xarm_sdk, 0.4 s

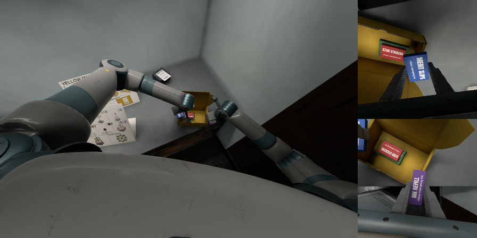R 524 -128 119, 27 12 -96, 44 -90 1, 31. L 545 84 110, 29 19 -94, -54 84 1, 54. Base. Camera 118 10 874, 44 8 -90, 18 -98 0
right.set_servo_cartesian([523.7, -127.9, 118.5, 179.6, -17.0, 26.3])
right.set_gripper_position(206)
left.set_servo_cartesian([545.4, 84.3, 110.1, 179.4, 20.2, -147.5])
left.set_gripper_position(361)
base.move(0.0, 0.0, 0.0)

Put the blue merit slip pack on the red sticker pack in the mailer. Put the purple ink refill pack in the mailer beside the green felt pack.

right.set_servo_cartesian([545.6, -201.2, 117.9, 180.1, -17.8, 6.8])
right.set_gripper_position(197)
left.set_servo_cartesian([570.3, 20.1, 67.4, 180.0, 19.9, -173.2])
left.set_gripper_position(349)
base.move(0.2, 0.0, 0.0)
